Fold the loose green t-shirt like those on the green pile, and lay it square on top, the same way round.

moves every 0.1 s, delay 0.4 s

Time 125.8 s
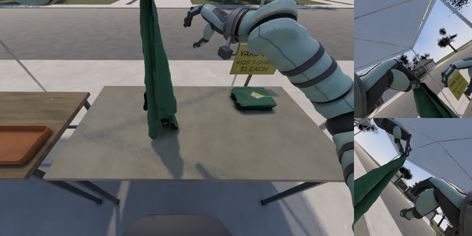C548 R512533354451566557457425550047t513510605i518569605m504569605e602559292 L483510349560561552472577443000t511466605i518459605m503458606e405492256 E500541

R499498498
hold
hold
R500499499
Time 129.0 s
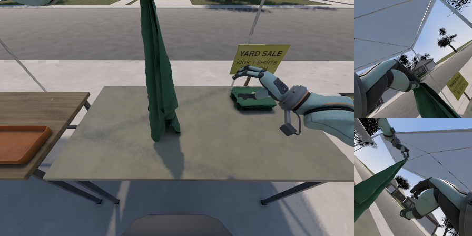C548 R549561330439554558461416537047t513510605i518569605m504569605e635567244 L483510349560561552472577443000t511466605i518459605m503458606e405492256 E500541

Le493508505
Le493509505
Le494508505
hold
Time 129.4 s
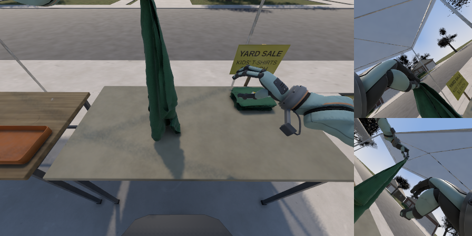C548 R549561330439554558461416537047t513510605i518569605m504569605e635567244 L483511349559561552472577443000t511466605i518459605m503458606e404492257 E500541

hold
hold
hold
hold
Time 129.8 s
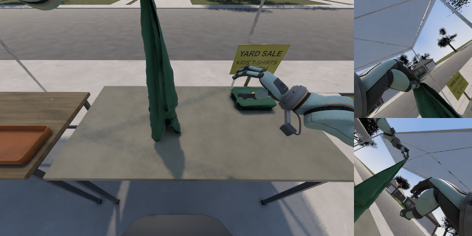C548 R549561330439554558461416537047t513510605i518569605m504569605e635567244 L483511349559561552472577443000t511466605i518459605m503458606e401496258 E500541

hold
hold
hold
hold
hold
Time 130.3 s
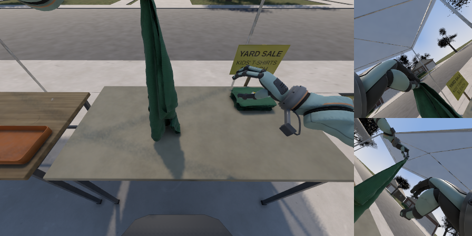C548 R549561330439554558461416537047t513510605i518569605m504569605e635567244 L483511349560561552472577443000t511466605i518459605m503458606e401496259 E500541

R500501499498501504500t500501500 L503496503499498500500
R500503500497502508500t500506499i500496500m500498499 L507494507497497500500
R501503500497503509500t500502500i500498500m500498500 L509494509496498501500
R501504500497503509500t500506499i500496500m500498500 L509493509497498501500
R500504500497502508500t500498500i500500501 L508494509497497500500
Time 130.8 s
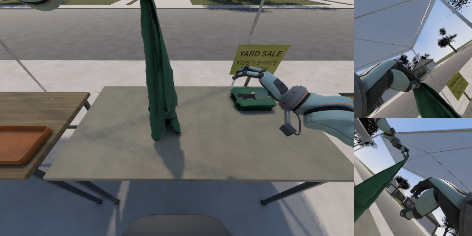C548 R549561330439554558462416537047t513510605i518569605m504569605e635567244 L483511349559561553472577442000t511466605i518459605m503458606e401496259 E500541

R499503500497502508500t500498500 L507494509497497500500e523488502
R499503500497503509500i500501500 L507493508497497501500
R499504499497503509500m500501500 L508493508497497501500
R499503499498503508500 L509494509497497500500
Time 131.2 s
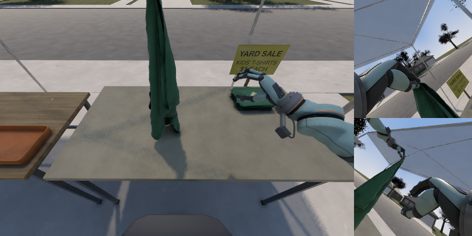C548 R549563331434548558475413543040t513514604i517566605m504567605e631581244 L487508354557564551474573437000t511466605i518459605m503458606e408491260 E500541

R500503500497503508500 L508494509497497500500
R499504501497502509500 L507494509497498501500
R499503500497502509500 L508494509497498501500
R499503500497503508500 L508494509497497500500
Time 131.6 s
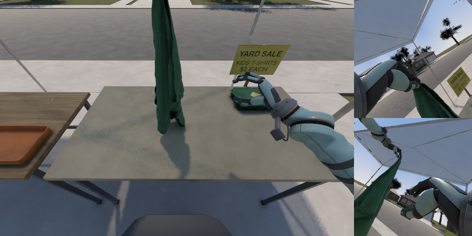C548 R549565331430542558488413548042t513512604i517567605m504567605e625594243 L491507358554568550476570433000t511466605i518459605m503458606e418487261 E500541

R499504500497503508500 L507493508497497500500
R499504499497502509500 L508493508497497500500e513503509
R499503499497502509500 L508494509497497500500e511505512
R499503500497503508500 L507494510497497500500e512505512
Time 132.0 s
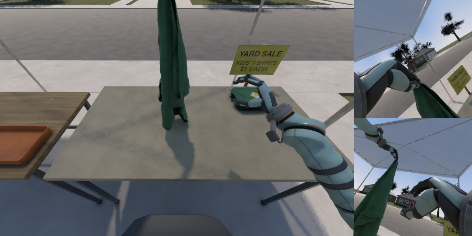C548 R549567332427535559502415553043t513512604i517567605m504568605e618605241 L495505363552571548477566428000t511466605i518460605m503458606e426486263 E500541

R499504500497503508500 L507493509497498500500
R499504500497502509500 L507494509497498501500
R499503500497502509500 L508494507497497501500e513507511
R499503499497503508500 L506496503498495500500e515501503
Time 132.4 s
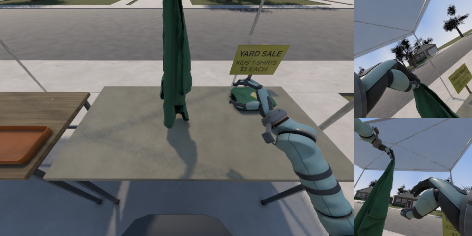C548 R549569332425528561515419556043t513512604i517567605m504568605e609615239 L498503368549573547480562424000t511466605i518460605m503458606e432486267 E500541

R499503499497503508500 L502497499500492500500e518494493
R498503499497503509500 L500496496501491499500
R498503499497503509500 L500496496500492500500
R498503500497502508500 L501496496500492500500
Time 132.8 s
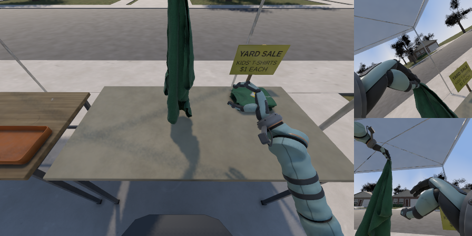C548 R548571333425521562528425559043t513512604i517567605m504568605e599622237 L502501372546576545483557420000t511466605i518460605m503458606e437489272 E500541

R498504501497502508500 L501497497500491500500
R498504500497503509500 L501498497500491500500e518496493
R498504499497503508500e479505495 L501497497500491500500e511498496
R497504499497502508500e485503496 L500497497500491500500e510500497
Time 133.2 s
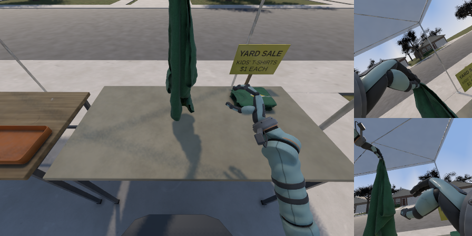C548 R548573333425514565540432561043t513512604i517567605m504568605e588628235 L503500372541576550493557418000t511466605i518460605m503458606e445485267 E500541

R498503500497502509500e481504496 L500497497500491500500e510501498
R498503500497503509500 L501497497500492500500
R498504500497503508500e480503496 L501497497501492500500e511501498
R498503500497502508500e485502496 L501498497501491500500
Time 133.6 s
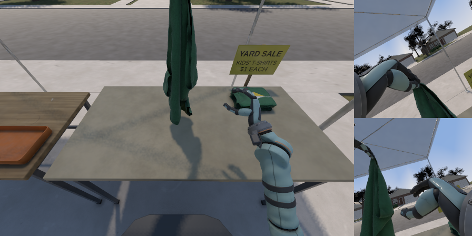C548 R548576333426507567551441563043t513512604i517567605m504568605e578631232 L503500371534576555504557418000t511466605i518460605m503458606e453483263 E500541

R498503500497502509500 L501497497500491500500
R498503499497503509500 L501497497500492500500e509503501
R497503499497503508500e481501496 L501498497500492500500
R497503500497502508500 L500498497500491500500e509504503
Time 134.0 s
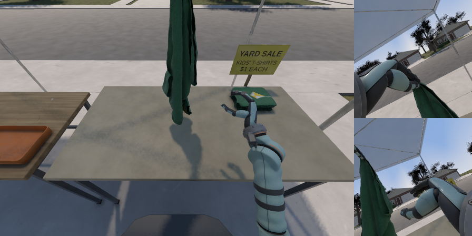C548 R547578334428501570561452563043t513512604i517567605m504568605e569632230 L504499371527576559515558420000t511466605i518460605m503458606e458483261 E500541

R498504500497502508500e486499497 L501497497500491500500
R498504500497503508500e487499497 L501497498500492500500
R498503500497503508500e487499497 L501497497500492500500e508505504
R499501499498501505500
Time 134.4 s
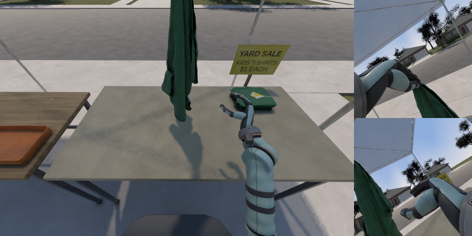C548 R546579334431495572569464563043t513512604i517567605m504568605e560633228 L504499370519576562525558422000t511466605i518460605m503458606e463484261 E500541

hold
R499498499500500500500
hold
hold
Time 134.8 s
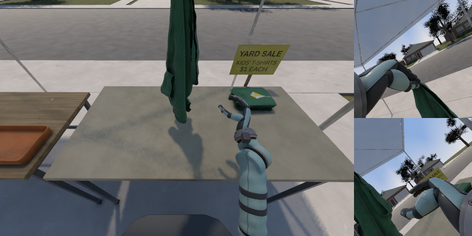C548 R546581335435490575575475561043t513512604i517567605m504568605e554632226 L505498370511576564534557426000t511466605i518460605m503458606e466485262 E500541

hold
hold
hold
hold
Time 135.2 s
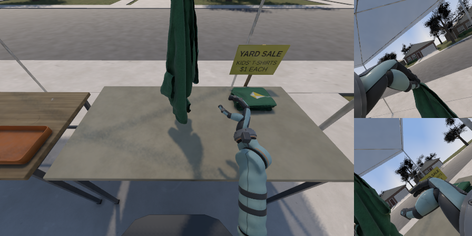C548 R546581335435490575575476562043t513512604i517567605m504568605e553632226 L505498370511576564534557426000t511466605i518460605m503458606e467486262 E500541

hold
hold
hold
hold
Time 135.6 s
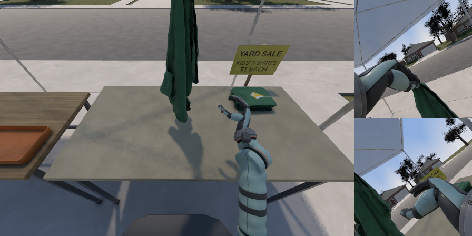C548 R546581335435490575575476562043t513512604i517567605m504568605e553632226 L505498370511576564534557426000t511466605i518460605m503458606e466486262 E500541

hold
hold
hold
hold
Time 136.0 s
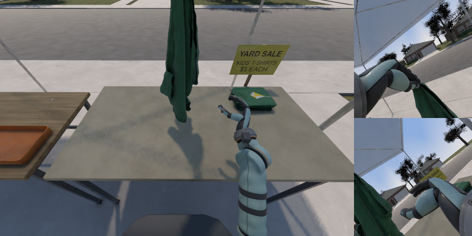C548 R546581335435490575575476562043t513512604i517567605m504568605e553632226 L505498370511576564534557426000t511466605i518460605m503458606e466486262 E500541

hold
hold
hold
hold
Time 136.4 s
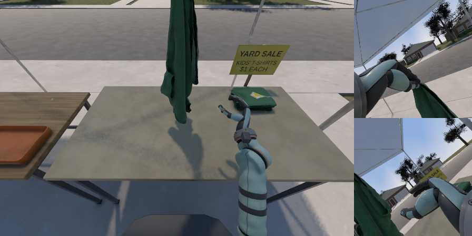C548 R546581335435490575575476562043t513512604i517567605m504568605e553632226 L505498370511576564534557426000t511466605i518460605m503458606e466486262 E500541

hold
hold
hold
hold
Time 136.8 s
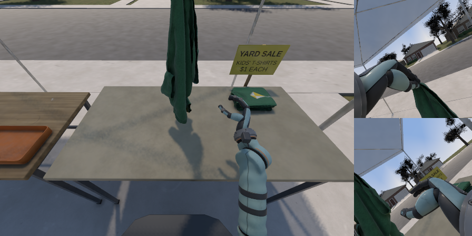C548 R546581335435490575575476562043t513512604i517567605m504568605e553632226 L505498370511576564534557426000t511466605i518460605m503458606e466486262 E500541

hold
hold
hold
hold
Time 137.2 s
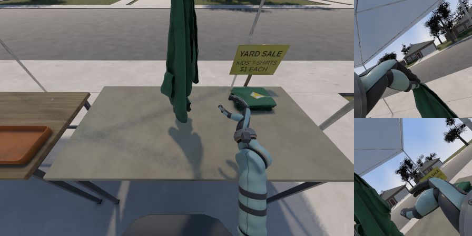C548 R546581335435490575575476562043t513512604i517567605m504568605e553632226 L505498370511576564534557426000t511466605i518460605m503458606e466486262 E500541

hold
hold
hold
Re507501501
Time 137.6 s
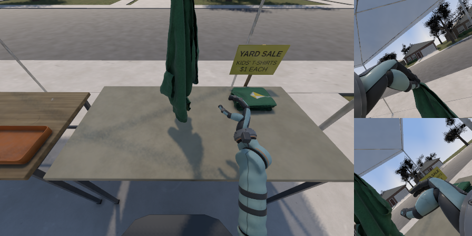C548 R546581335435490575575476562043t513512604i517567605m504568605e553632226 L505498370511576564534557426000t511466605i518460605m503458606e466486262 E500541

Re522502501
Re534502502 L499498499
Re538500504
Re539497505
Re541495507
Re543492509
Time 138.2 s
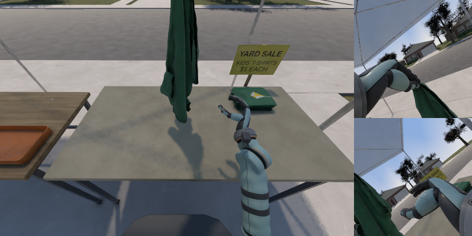C548 R546581335435490575575476562043t513512604i517567605m504568605e558633226 L505498370511576564534557426000t511466605i518460605m503458606e467486262 E500541

Re545488512
R499498499e547483515
R497498500500501501500e539482517
R490497506500503502500e506495517
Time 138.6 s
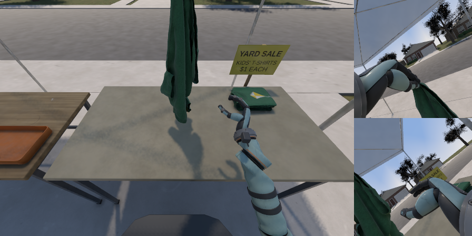C548 R546581335435490575575476562043t513512604i517567605m504568605e575631228 L505498370511576564534557426000t511466605i518460605m503458606e466486262 E500541

R483497511499505503500
R480498513499506503500
R480498513499505503500
R480497513499506503500
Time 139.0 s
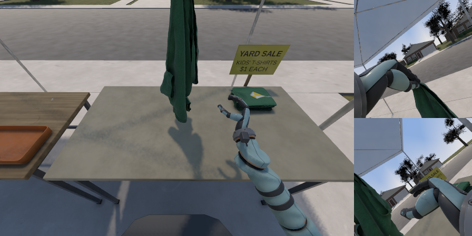C548 R545581336436489576576476560043t513512604i517567605m504568605e593625234 L505498370511576564534558426000t511466605i518460605m503458606e466486262 E500541

R481497513499506504500
R481498513499506504500e469501515
R481497513499506503500
R481497513499506503500
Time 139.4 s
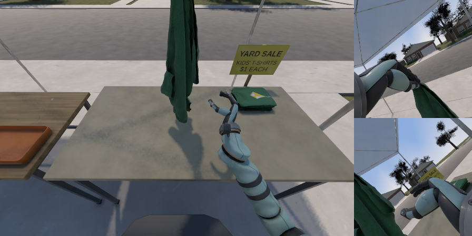C548 R538581342444488582582481554043t513512604i517567605m504568605e581628241 L504498370511576564534557426000t511466605i518460605m503458606e467486262 E500541

R480497513499506503500
R480498513499506503500
R482497512499505503500e481492517
R490496512e497492520
